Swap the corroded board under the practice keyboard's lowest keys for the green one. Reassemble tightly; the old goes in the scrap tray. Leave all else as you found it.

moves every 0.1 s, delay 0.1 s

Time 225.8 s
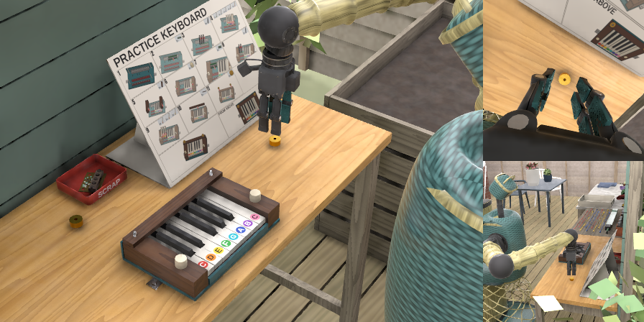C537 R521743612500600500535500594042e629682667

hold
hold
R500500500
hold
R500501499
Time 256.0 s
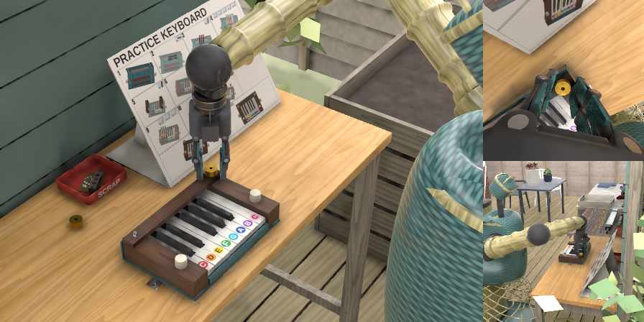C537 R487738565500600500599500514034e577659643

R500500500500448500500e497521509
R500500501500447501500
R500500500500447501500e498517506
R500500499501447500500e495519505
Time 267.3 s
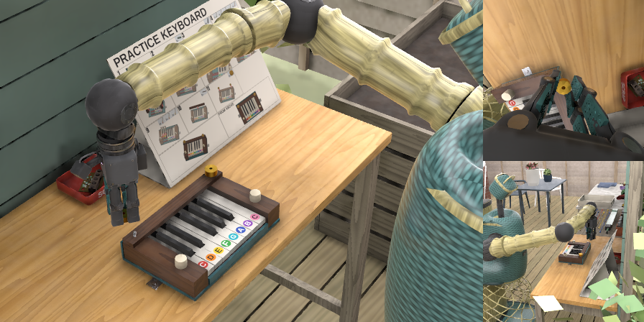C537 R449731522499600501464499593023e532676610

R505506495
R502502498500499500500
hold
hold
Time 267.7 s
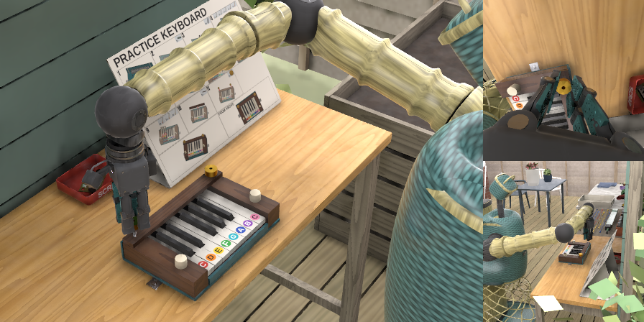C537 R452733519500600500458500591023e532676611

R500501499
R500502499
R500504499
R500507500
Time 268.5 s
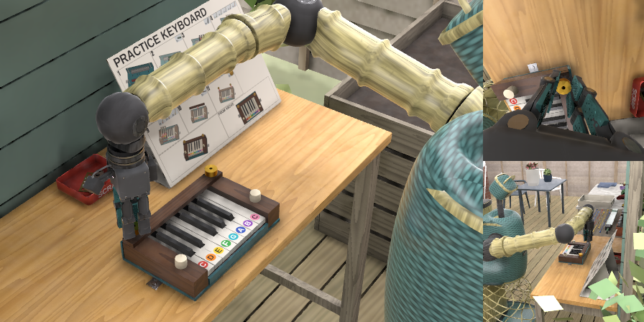C537 R452737519500600500458500591023e531678611

hold
hold
R500502500500521499500e500498499
R500502500500543499500e501492498
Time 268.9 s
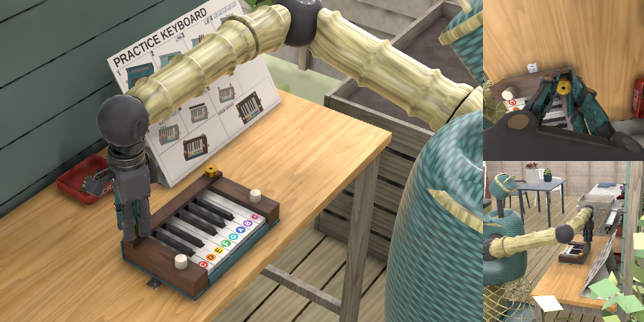C537 R452737519500600500462500592023e531678611

R500502500500552500500e503488498
R500502500500552500500
R500502500500552499500e503485495
R500502500500553500500
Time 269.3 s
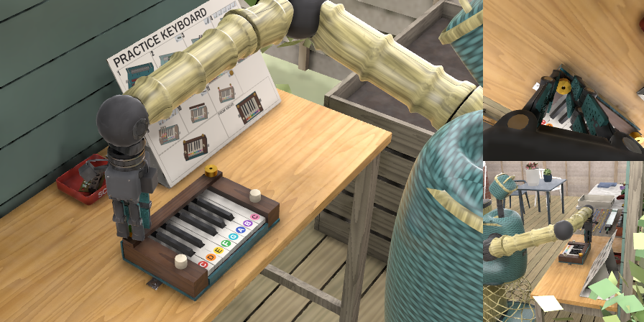C537 R452737519500600500544500590023e533671609

R500502500500554500500e504484495
R500502500500554499500
R500502500499554499500e504483494
R500502500500554500500e504482493
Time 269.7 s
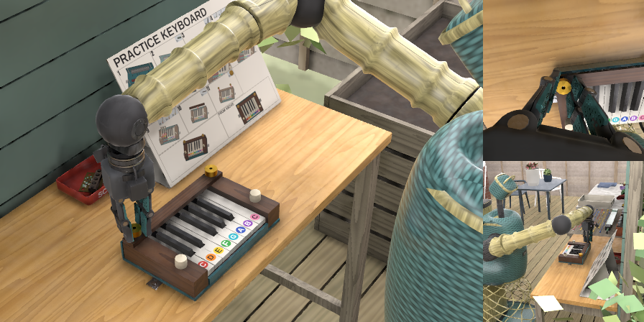C537 R452737519500600500591500541023e534665607

R500502499500555500500
R500502499500555499500e505479489
R500502499500555499500e504480488
R500502499500555499500e505479487
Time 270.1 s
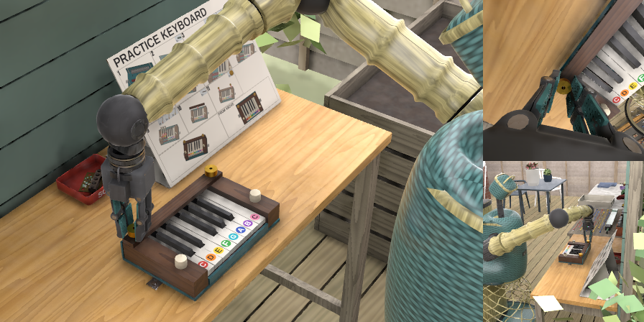C537 R452737519500600500588500452023e537654602

R500502499500555499500
R500502499500555499500e505477483
R500502499500556499500
R500502499500556499500e506476479
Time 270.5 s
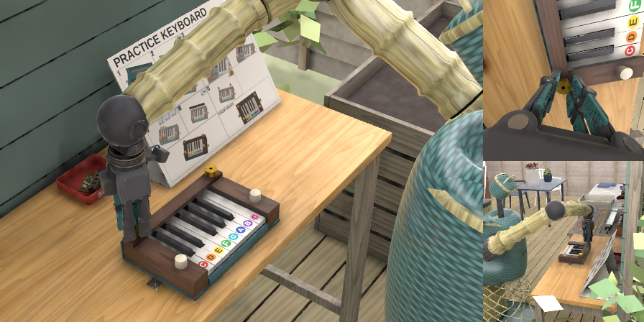C537 R452737519500600500534500406023e539646597

R500503499500557499500
R500503499500557499500e506475474
R500503499500558499500e506476472
R500503499500560499500e507475468
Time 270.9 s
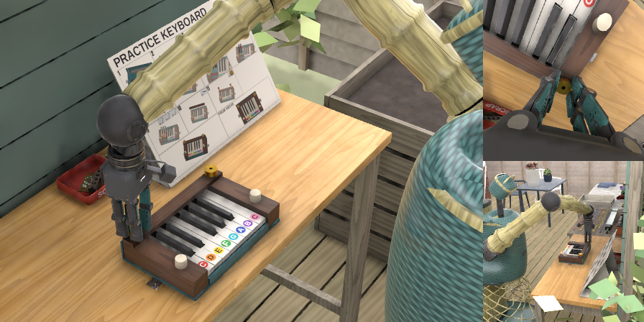C537 R452737519500600500452500412023e542635587

R500503499500560499500e508476464
R500503499501560499500e508476461
R500503499501560499500
R500503499501555499500e507481459
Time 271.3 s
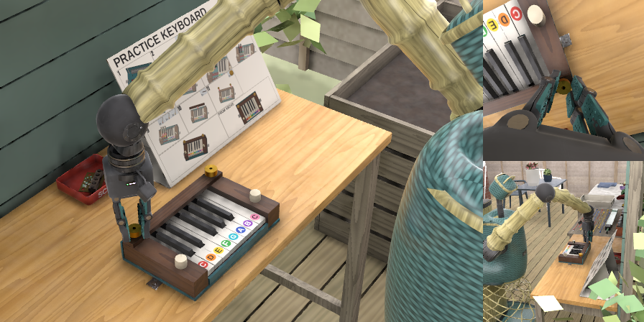C537 R452737519500600499402500482023e546624573

R500503499501533499500
hold
R500503499500502500500
hold
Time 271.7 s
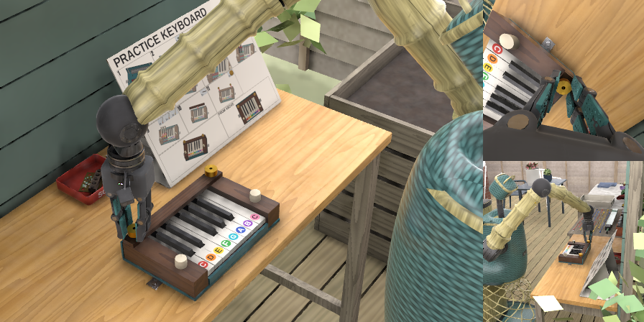C537 R452737519500600500403500523023e548619562

hold
R500503499500499500511
hold
hold
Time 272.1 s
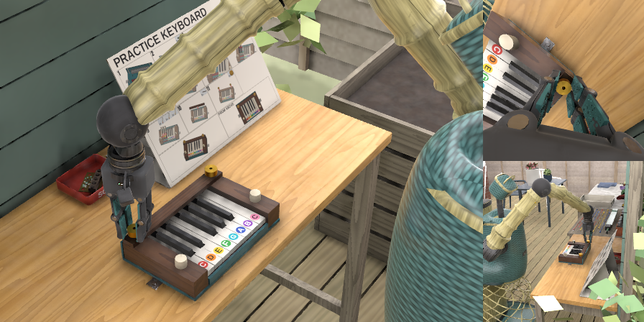C537 R452737519500600500403500523031e548619562

hold
R500499500500494500500
R500500500500473500500
R500500500500453500500e493517535
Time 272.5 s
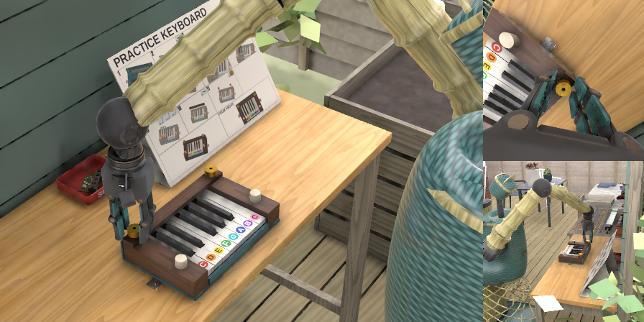C537 R452738519500600500400500506034e547621565

R500500500500444500500
R500500500500442500500e491524539
R500500499500442500500
R500500500500442500500e491526534
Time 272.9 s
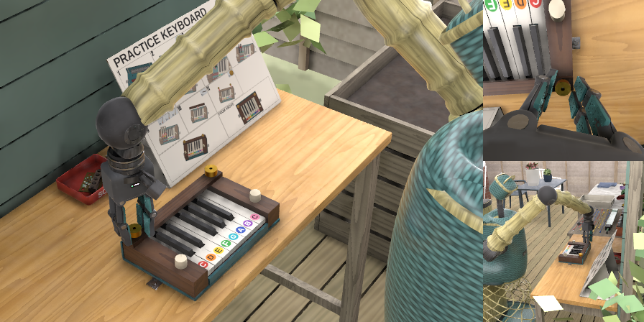C537 R452738519500600500423500437034e544628577

R500500500500442500500
R500500500500442500500e492528528
R500500500500443501500
R500501500499444500500e493527523
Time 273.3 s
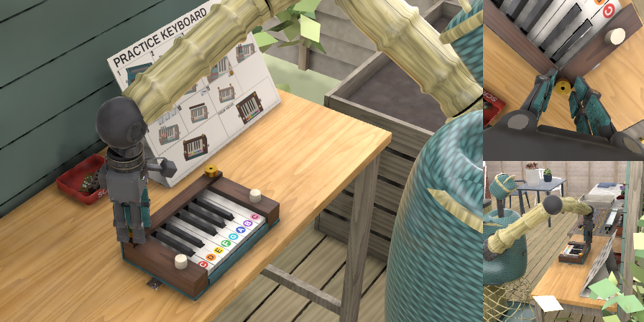C537 R452738519500600500508500400034e540642593

R501500500500444500500e493527521
R500500500500444500500
R500500499500444500500e493525516
R500500499500445501500
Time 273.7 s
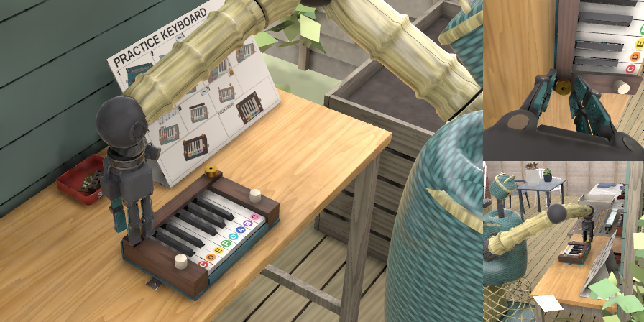C537 R452737519500600500579500439034e537653601

R500501500500446501500e494524513
R500500500500447500500
R500500500500447500500e495522510
R500500500500446500500e495521509
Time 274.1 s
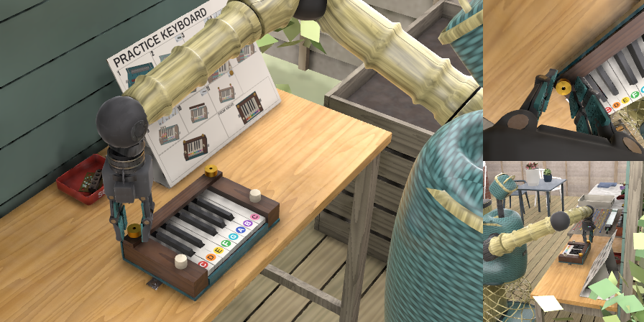C537 R452737519500600500599500515034e535662606

R500500500500447501500e495521508
R500500500500447501500
R501500500501447500500e496518505
R500500499501448500500
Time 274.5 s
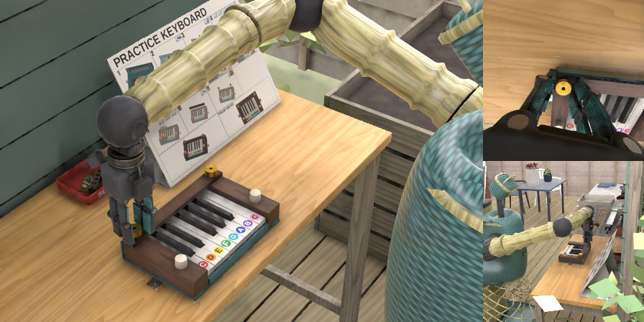C537 R452738519500600500566500575034e533668608

R500501500500448500500e496518505
R500500500500447500500e496518505
R500500500500448500500
R500500499500465500500e498510502
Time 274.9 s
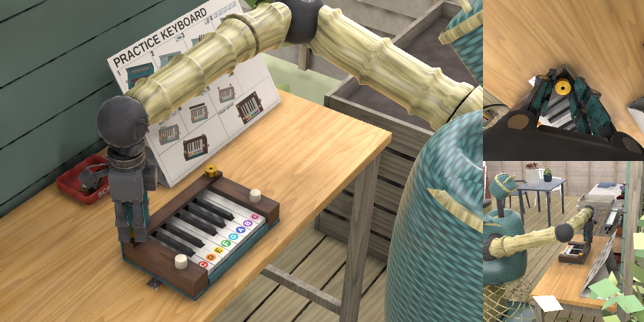C537 R452738519500600500494500600034e532676610

R501500499500486500466
hold
hold
R500500500500500500500
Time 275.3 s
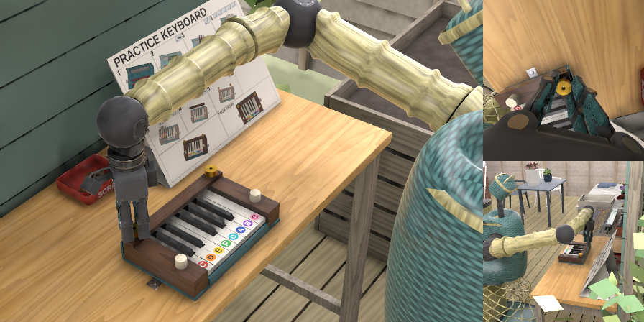C537 R452738519500600500473500596024e531679611

R500500500500501500500
R500500500500518500500
R500500500500539500500e503488498
R500500500500550500500e503487497
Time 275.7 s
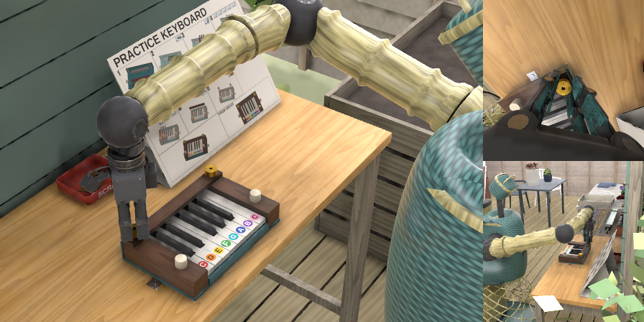C537 R452738519500600500491500600023e531677611

R500500500500553500500e503485496
R500500500500553500500e503484495
R500500500500553500500
R500500500500553499500e504482494
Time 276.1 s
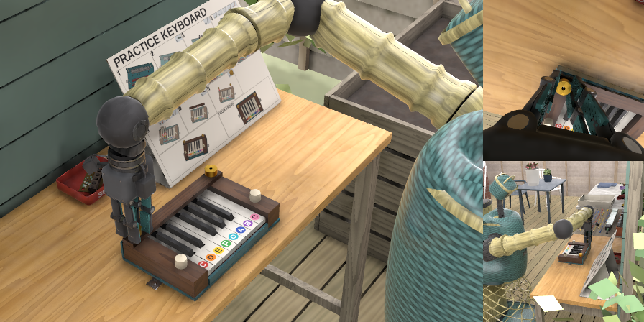C537 R452738519500600500564500577023e533671609

R500500500500553499500e503483493
R500500500500553500500e504482493
R500500499500553500500
R500500499500553499500e504479489
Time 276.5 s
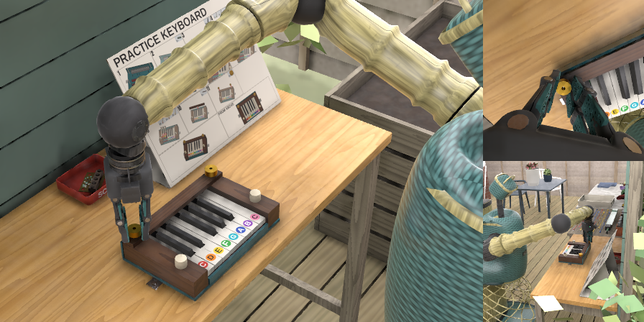C537 R452738519500600500600500499023e535660605

R500500499500554499500e504480489
R500500499500554499500
R500500499500555499500e505477486
R500501499500555499500e505479486
